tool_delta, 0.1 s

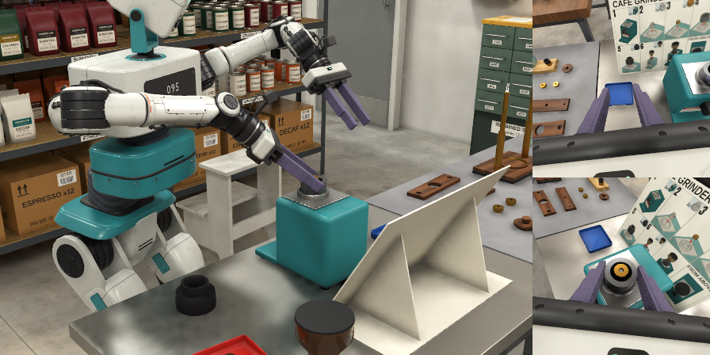R 100 513 1322, 76 65 7, 10 0 -99, 58. L 225 442 1538, 53 67 -53, -70 0 -71, 44. Base. Camera 729, 0 36 93, 100 1 0

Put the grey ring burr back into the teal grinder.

R496500503500500500490 L500500500 B500500500
